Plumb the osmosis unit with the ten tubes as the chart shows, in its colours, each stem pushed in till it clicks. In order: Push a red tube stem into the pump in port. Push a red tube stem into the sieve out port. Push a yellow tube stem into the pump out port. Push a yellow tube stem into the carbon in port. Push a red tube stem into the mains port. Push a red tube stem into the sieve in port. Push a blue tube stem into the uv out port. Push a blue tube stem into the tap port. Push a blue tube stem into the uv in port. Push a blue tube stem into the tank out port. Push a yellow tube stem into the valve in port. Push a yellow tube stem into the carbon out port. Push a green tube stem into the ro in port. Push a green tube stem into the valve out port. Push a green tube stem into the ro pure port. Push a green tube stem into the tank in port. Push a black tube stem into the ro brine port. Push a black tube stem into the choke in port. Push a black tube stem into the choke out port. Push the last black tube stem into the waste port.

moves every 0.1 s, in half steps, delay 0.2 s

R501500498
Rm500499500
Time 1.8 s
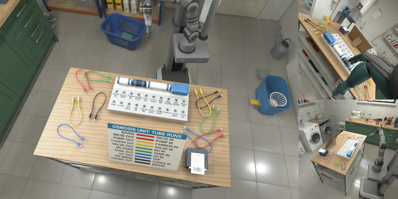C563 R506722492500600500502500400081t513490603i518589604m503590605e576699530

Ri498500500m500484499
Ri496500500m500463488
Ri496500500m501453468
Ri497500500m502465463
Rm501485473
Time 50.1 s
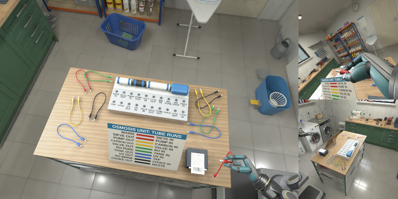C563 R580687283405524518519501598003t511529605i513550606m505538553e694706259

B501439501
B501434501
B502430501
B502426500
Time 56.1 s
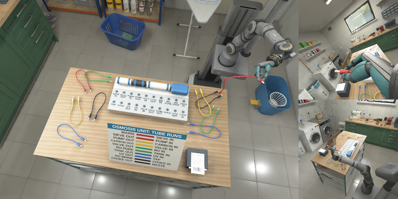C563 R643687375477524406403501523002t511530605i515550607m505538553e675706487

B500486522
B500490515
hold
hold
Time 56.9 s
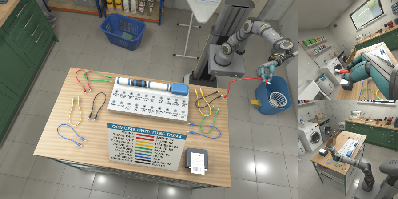C563 R647687374485524404401501515002t512529605i514550607m505538553e671706488

B501495500
B505486499
B509474498
B513462497
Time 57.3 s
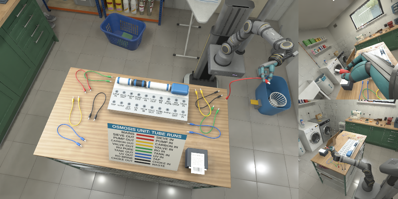C563 R647687374485524404401500515002t512529605i514550607m505538553e669706488

Rt501514495 B516451497
B519443497
B521437496
B522434495
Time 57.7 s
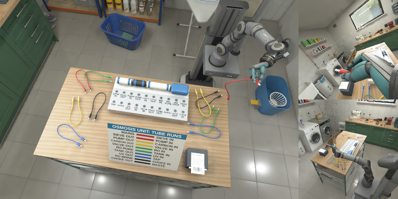C563 R629687371484524404401501516002t512529605i514550607m505538553e650706484

B522433495
B521435496
B520439496
B518445496
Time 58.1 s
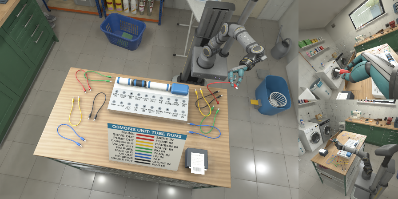C563 R600687366483524404402501517002t512530605i514550607m505538553e623706479

B515454497
B511465498
B507478499
B503490499
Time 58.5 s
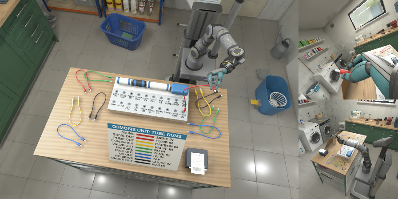C563 R576687363483524405402501518002t511530605i514550607m505538553e603706476

hold
hold
hold
hold
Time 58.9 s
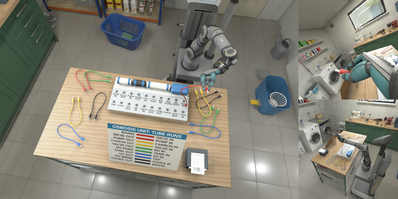C563 R573687363482524405402501518002t512530605i514550607m505538553e600706476

hold
hold
hold
hold
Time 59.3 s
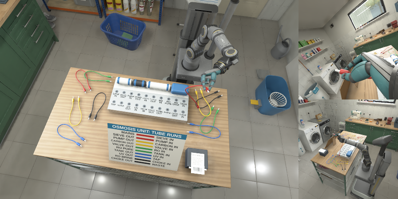C563 R573687363482524405402501518002t512530605i514550607m505538553e600706476

hold
hold
hold
hold
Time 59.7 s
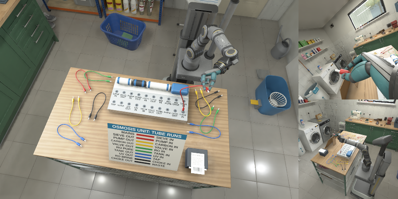C563 R573687363482524405402501518002t511530605i514550607m505538553e600706476

hold
hold
hold
hold
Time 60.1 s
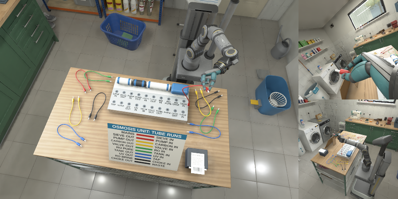C563 R573687363482524405402501518002t512530605i514550607m505538553e600706476

hold
hold
hold
hold
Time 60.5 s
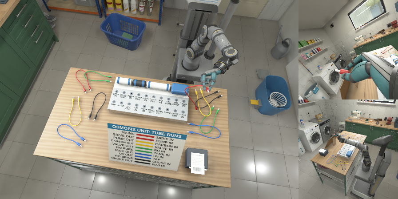C563 R573687363482524405402501518002t512530605i514550607m505538553e600706476

hold
hold
hold
hold
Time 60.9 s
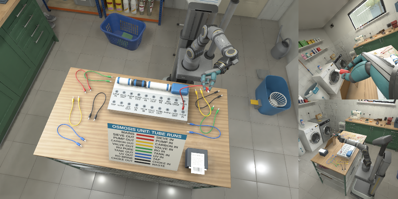C563 R573687363482524405402501518002t511530605i514550607m505538553e600706476

hold
hold
hold
hold
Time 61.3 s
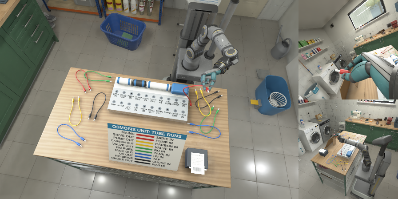C563 R573687363482524405402501518002t512530605i514550607m505538553e600706476

hold
hold
hold
R480488503499502502500
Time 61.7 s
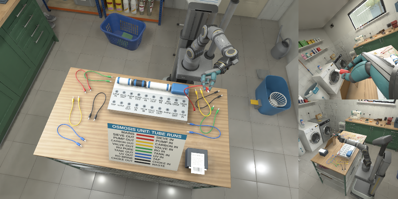C563 R573687363482524405402501518002t512530605i514550607m505538553e600706476

R459472507497506503500
R430454513494510507500
R410444518491514508500
R398440523491518508500
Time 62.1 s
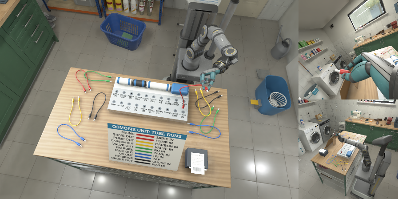C563 R569684363480523405402500520002t512530605i514550607m505538553e599707475

R390440529491520508500
R388442537491520508500
R388446543491518508500
R388452551494520507500
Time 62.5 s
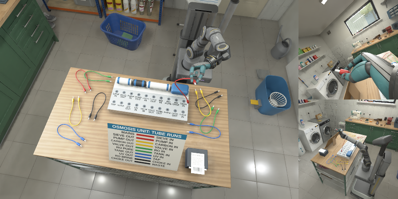C563 R551674368469517406405496531002t512530605i514550607m505538553e597707472

R390460556495520505500
R390468564495520503500
R393476569496520501500
R397484579496522499500
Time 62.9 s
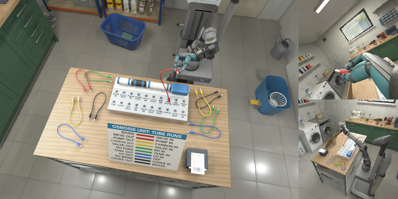C563 R531665377458513410409494542002t512530605i514550607m505538553e593708470

R399490584496522499500
R405498587498522499500
R407504592499522498500
R412512591501524496500
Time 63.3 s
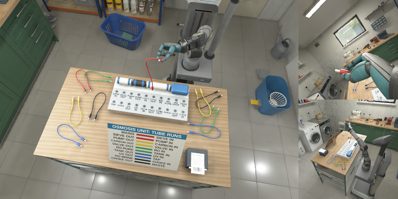C563 R512663391447510416415496553002t512530605i514550607m505538553e590707473

R411518593499526496500
R414524592502526494500
R414530592502526494500
R419542589502524492500
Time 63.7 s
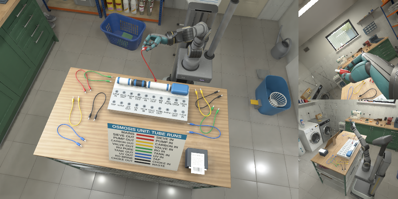C563 R496665407436511424424497565002t512530605i514550607m505538553e588706477

R426556585502526492500
R442580573504526493500t502513496
R459598557504526493500
R472614542504526493500t502515495i502483494
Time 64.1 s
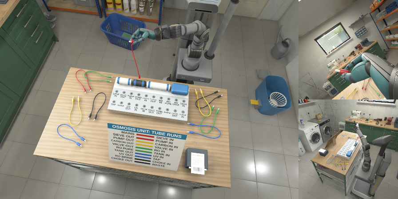C563 R481673424425515435434500575002t512530605i514550607m505538553e586706480

R476622533504524493500t503518494i503481493
R483628522504518493500t503520492i503479491
R488628513504508495500t503522491i502477489
R495620505509498496500t505523490i499476488
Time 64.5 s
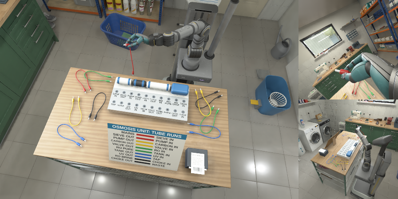C563 R476693432417519448446500584001t511530605i518549607m505538553e587705484

R498608499520490495500t508524490i501475488
R499586498535482493500i503476488
R498568499548476491500t510525489
R496556499557472491500
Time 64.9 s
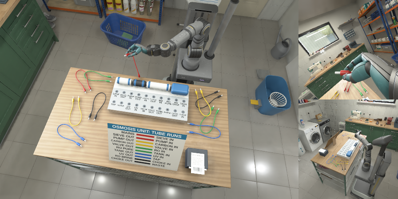C563 R475714433418525448445495584001t508530605i513549606m505538553e587704487

R496552499559472490500t507523491i503479491
R495552495561470490500t506516495i502485495
R494552490561470490500t504514496i501488496
R494552486559470490500i501487495
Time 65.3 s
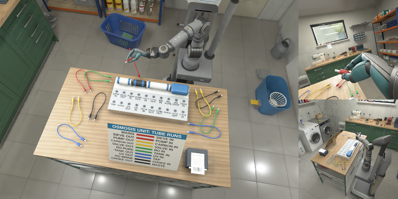C563 R475725433429547448432472568002t512529605i514549606m505538553e587704489

R490552483559472490500i501486495
R489552480559472490500
R486550477559470490500t501514495
R485548471559470490500t501515495i503485495
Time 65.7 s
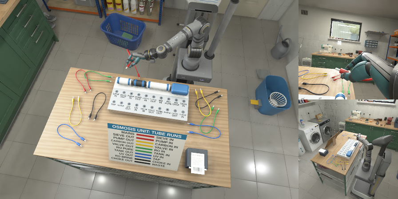C563 R474735431441568457420456541003t514529605i513550606m505538553e587705485

R483544466559470490500t500515495
R482542462561470490500t500514495i502486495
R480538459561470490500
R479536457561470490500
